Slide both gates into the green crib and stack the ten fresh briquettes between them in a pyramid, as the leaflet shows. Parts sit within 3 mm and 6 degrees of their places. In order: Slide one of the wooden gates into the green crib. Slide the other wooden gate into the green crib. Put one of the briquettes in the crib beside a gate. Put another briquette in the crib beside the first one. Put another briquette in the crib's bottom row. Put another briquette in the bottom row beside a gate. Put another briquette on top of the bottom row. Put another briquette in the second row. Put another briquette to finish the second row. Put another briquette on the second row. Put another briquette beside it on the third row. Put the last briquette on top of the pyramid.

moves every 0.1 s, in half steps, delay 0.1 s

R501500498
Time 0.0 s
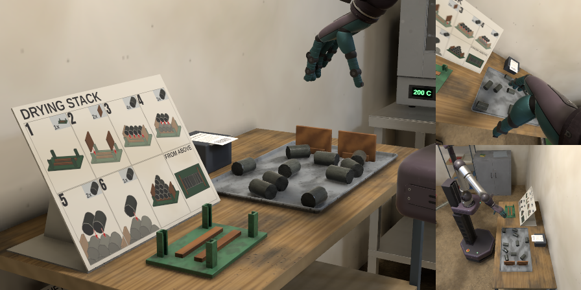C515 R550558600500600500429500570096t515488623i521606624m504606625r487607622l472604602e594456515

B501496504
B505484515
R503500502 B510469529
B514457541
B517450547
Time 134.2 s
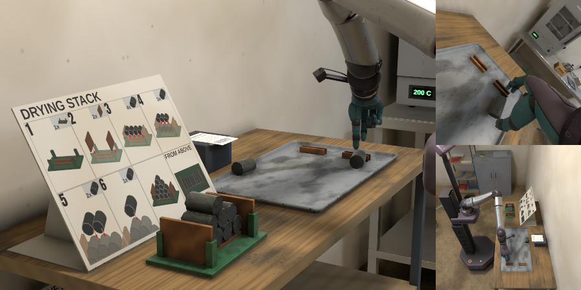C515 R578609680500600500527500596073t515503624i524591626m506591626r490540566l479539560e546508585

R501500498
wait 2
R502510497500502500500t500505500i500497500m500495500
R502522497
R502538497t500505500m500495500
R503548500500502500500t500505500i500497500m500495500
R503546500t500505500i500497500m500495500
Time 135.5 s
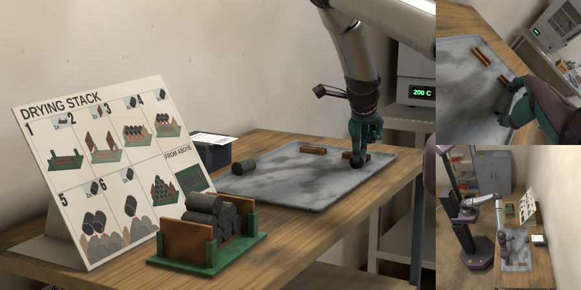C515 R578618680500600500529500596054t515512624i524583626m506580626r490540566l479539560e547512589

Ri500496500m500500499
Ri500495499
Rt500504500i500499500m500498500
R502498497t501511499i499498499m500495499r500500498l500501498
R502484497t501516499i499496500m500493499r500500497l501500497
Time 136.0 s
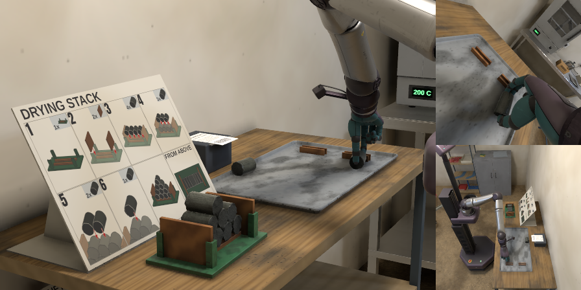C515 R578619680500600500529500596053t515512624i524579626m506579625r490540566l479539560e547512589

R501464498t501516498i499494499m500493498l501500497
R497432495500494500500i500492499m500491498r500500497l501501497e492470468
R488408483500488500500r500500497l501500497
R472404455500480500500l500500498
R452418426500472500500t500515498r500500497l500500498
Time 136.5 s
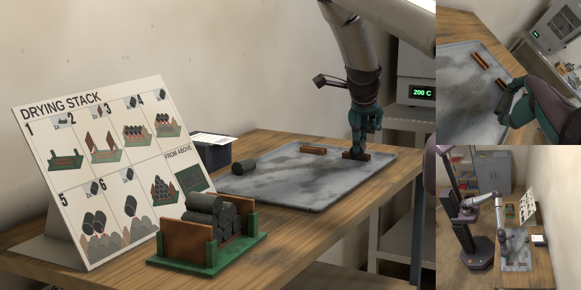C515 R577608678500600500525500597050t515514624i524579625m506579625r491540561l479540555e546503583

R437444402500468500500e528394423
R426468388500466500500r500501497l500501498e537400427
R421482381498464499500
R420488378498464499500
R422490377498464499500r499501499l500501499
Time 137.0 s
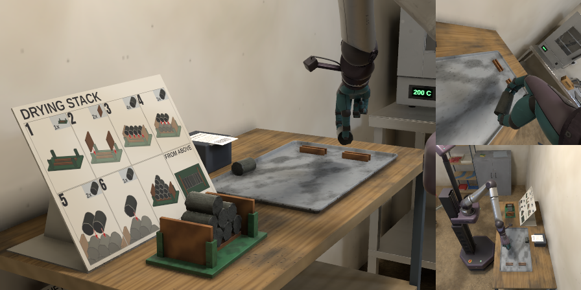C515 R563599659500600500503500600050t515514624i524579625m506579625r491541557l479540552e554483568

R422492377498464499500
R420492375498462499500
R420492378500464500500r500501499l500501499
R420492378499464502500
R420492378499464502500e505486400
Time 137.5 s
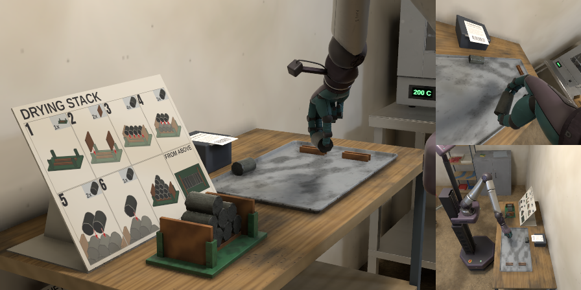C515 R546597634501600500478500597050t515514624i524579625m506579625r490542556l478542551e550480546

R421490381499464502500
R421490381499464502500
R421490381500464500500
R420490378500464500500
R419490380500464500500
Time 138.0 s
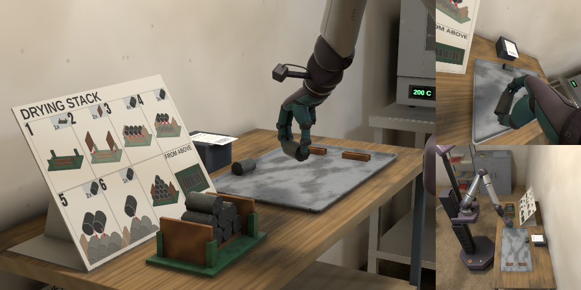C515 R530595610500600500454500589050t515514624i524579625m506579625r490542556l478542551e554477527

R421490381499464502500e543476449
R421490381497464500500e543476462
R421490381497464500500e542476472
R419490380500464500500e537478479
R419488380500464500500t502516498r500501500
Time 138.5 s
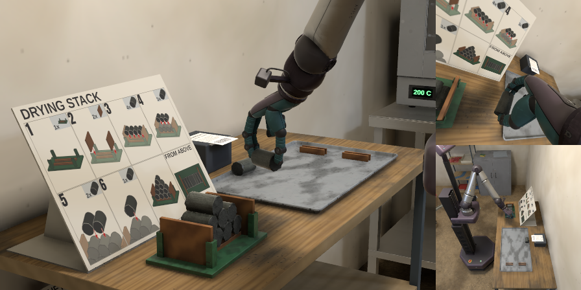C515 R513593585501600500433501575050t515514624i524579625m506579625r490542556l478542551e562473519

R421488381499464502500
R422488382499466502500
R428494392499468502500
R436498404499472502500
R452508426499476502500
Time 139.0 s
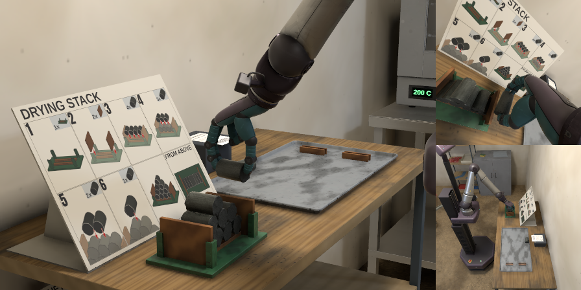C515 R497592562501600500417500556050t516514624i524579625m506579625r490543556l478542551e566470520

R467516446500482500500
R480518467500488500500
R491514483
hold
hold
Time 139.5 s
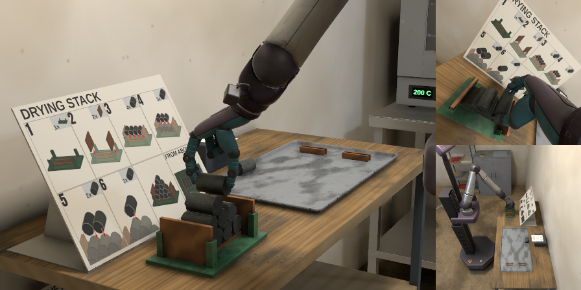C515 R491595552501600500412501548050t516514624i524579625m506579625r490543556l478542551e563473516

hold
hold
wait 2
R503500502t500516498i499494500
hold
hold
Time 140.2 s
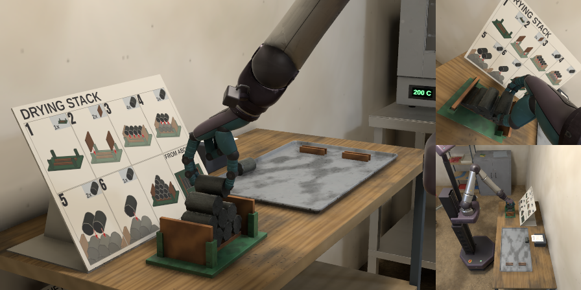C515 R491595552500600500412500548050t516514624i524579625m506579625r490543556l478542551e563473515

hold
R504498501
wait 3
R504506501500498500500
R503514500
R504520498500496500500
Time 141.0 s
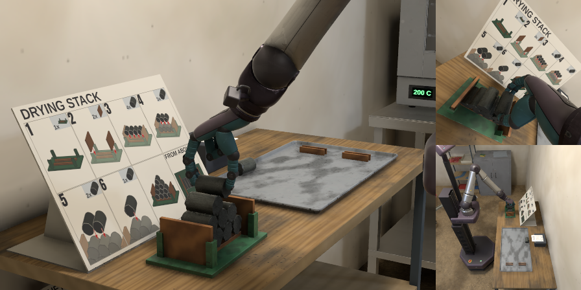C515 R491596553501600500412501547050t515514624i524579626m506579625r490543556l478542551e562475513

R504522498
R503518500
R502512501
R502506501
hold
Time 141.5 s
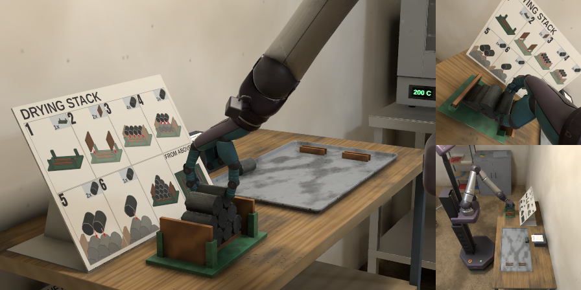C515 R491600552501600500411501546050t515514624i524579626m506579625r490543556l478542551e559480506

R504500501
hold
hold
hold
Rt500508499i500497500m500496499
Rt500499500i500499500m500499500
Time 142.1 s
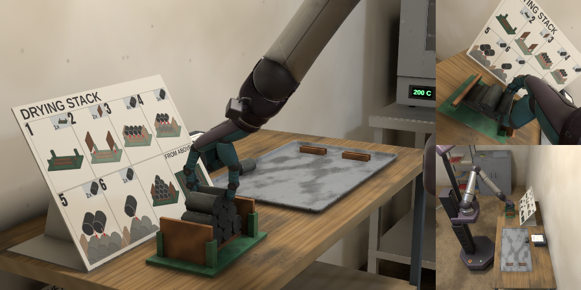C515 R491600552501600500411501546050t515514624i524579626m506579625r490543556l478542551e559480505

Rt500498500i500502500m500502500
Rt500496500i500504500m500504500
Rt500491500i500511500m500511500r500499502l500499501
Rt500490500i500510500m500511500r500500504l501497503
Rt500494500r500499503l500499504
